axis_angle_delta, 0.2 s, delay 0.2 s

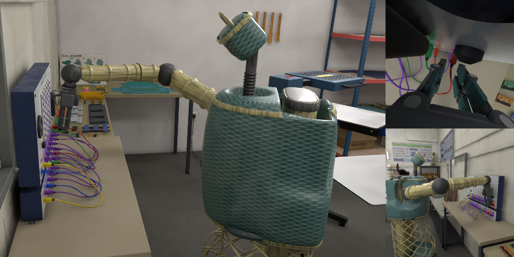R 866 -205 167, 16 7 -98, 41 -91 0, 27. Base. Camera 46 1353 694, 14 -95 -30, -99 -16 5

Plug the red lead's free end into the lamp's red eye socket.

position: -5.6 -2.6 3.7; rotation: -0.49 0.87 -0.05 0.7; gripper: 4.0
base: 0.0 0.0 0.0
